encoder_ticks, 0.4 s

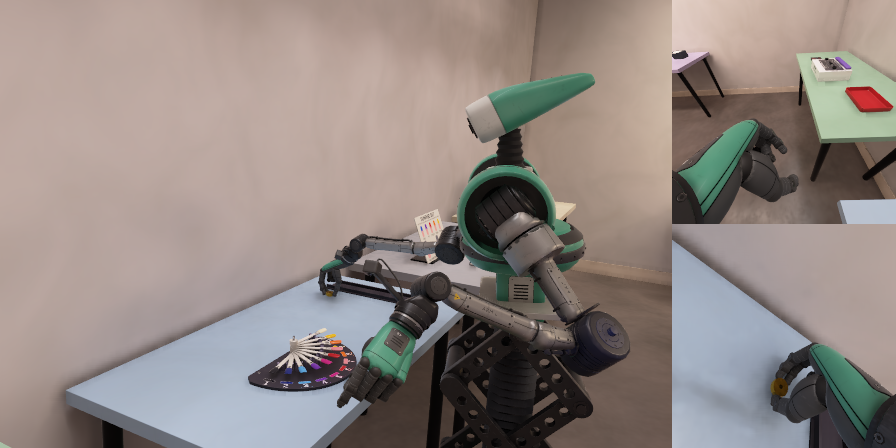R joints 30 32 -5 59 26 -50 8, 586 -478 23, 0 0 -100, 95 -32 0, 22, tips 15 27 124, 24 65 126, 6 63 126, -10 41 64, -21 39 58. L joints -39 22 58 135 24 -74 84, 261 582 220, 54 1 -84, 5 -100 2, 21, tips 15 -22 124, 15 -72 125, 7 -44 74, -9 -40 66, -21 -39 60. Torso joints 291. Base. Camera 65 1428 677, 25 -95 -20, -96 -27 4
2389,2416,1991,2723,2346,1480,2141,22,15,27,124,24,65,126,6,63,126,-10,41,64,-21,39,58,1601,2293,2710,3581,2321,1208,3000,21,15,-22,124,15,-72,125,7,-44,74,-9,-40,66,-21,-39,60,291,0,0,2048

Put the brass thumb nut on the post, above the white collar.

2384,2438,1967,2889,2437,1354,2048,7,15,33,123,24,62,124,6,59,124,-10,42,60,-21,40,54,1601,2293,2710,3581,2320,1208,3000,22,15,-21,124,15,-72,125,7,-44,74,-10,-40,66,-21,-39,60,292,0,0,2048
